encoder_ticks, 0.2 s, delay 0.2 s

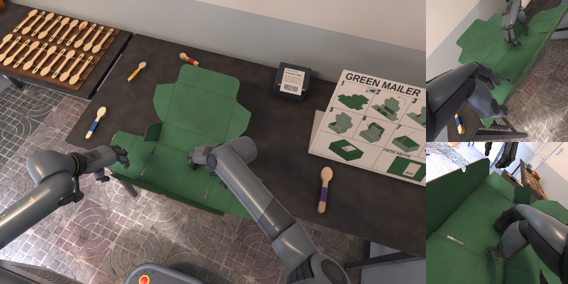R joints 37 40 -57 94 75 -52 -39, 539 -42 799, 0 0 -100, 12 99 0, 44, tips 17 16 123, 26 76 124, 6 77 124, -15 73 121. L joints -23 37 -20 134 20 -56 6, 425 206 853, 6 -1 -100, -89 45 -6, 50, tips 17 -13 124, 27 -79 124, 6 -80 125, -16 -80 121. Torso joints 708. Base. Camera 210 -183 1659, 45 15 -88, 32 -95 0
2471,2499,1401,3112,2898,1461,1604,44,17,16,123,26,76,124,6,77,124,-15,73,121,1789,2474,1822,3572,2272,1416,2122,50,17,-13,124,27,-79,124,6,-80,125,-16,-80,121,708,0,0,2048

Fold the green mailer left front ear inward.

2469,2494,1397,3099,2899,1465,1594,46,16,16,123,26,78,124,6,77,125,-15,72,121,1888,2514,1783,3475,2386,1462,2030,50,17,-13,124,26,-80,124,6,-79,125,-16,-80,121,707,0,0,2048
